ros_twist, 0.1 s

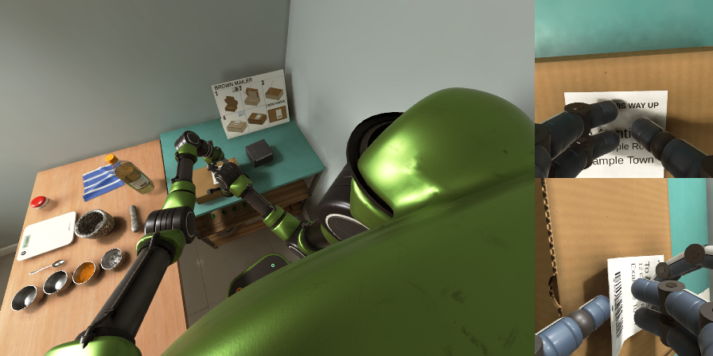R 559 -105 903, 76 3 -65, 65 -15 75, 14, tips 0 -17 145, 12 14 147, -12 14 146. L 632 -134 892, 6 -3 -100, -38 -92 0, 8, tips 0 14 145, 12 -13 146, -12 -10 146. Base. Camera 88 -40 1654, 41 -29 -87, -58 -81 0

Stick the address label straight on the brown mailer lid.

right_twist: {linear: {x: -0.007, y: 0.006, z: 0.000}, angular: {x: 0.00, y: 0.00, z: 0.00}}
right_gripper: {position: 0.011}
right_thumb: {thumb_x: 0.000, thumb_y: 0.000, thumb_z: 0.000}
right_index: {index_x: 0.000, index_y: 0.000, index_z: 0.000}
right_middle: {middle_x: 0.000, middle_y: 0.000, middle_z: 0.000}
left_twist: {linear: {x: 0.000, y: 0.000, z: 0.000}, angular: {x: 0.00, y: 0.00, z: 0.00}}
left_gripper: {position: 0.015}
left_thumb: {thumb_x: 0.000, thumb_y: 0.000, thumb_z: 0.000}
left_index: {index_x: 0.000, index_y: 0.000, index_z: 0.000}
left_middle: {middle_x: 0.000, middle_y: -0.014, middle_z: 0.001}
cmd_vel: {linear: {x: 0.000, y: 0.000}, angular: {z: 0.00}}
